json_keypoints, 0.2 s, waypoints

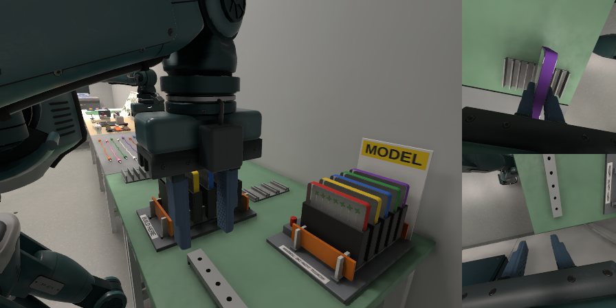R 251 -427 213, 0 0 -100, 100 1 0, 40. L 376 265 172, 0 0 -100, -100 0 0, 16. Base. Camera 154 -623 358, 53 80 -28, 84 -55 1
{"right": {"points": [251.0, -426.8, 333.4, 221.4, -427.6, 213.3, 281.6, -427.2, 213.5]}, "left": {"points": [376.4, 265.2, 292.1, 357.7, 265.3, 172.1, 394.1, 265.3, 172.0]}, "base": [0.0, 0.0, 0.000]}

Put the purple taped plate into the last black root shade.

{"right": {"points": [250.8, -426.8, 333.5, 221.2, -427.5, 213.3, 281.4, -427.1, 213.6]}, "left": {"points": [410.7, 225.9, 302.4, 400.6, 225.6, 182.4, 421.0, 225.6, 182.4]}, "base": [0.1, 0.0, 0.000]}
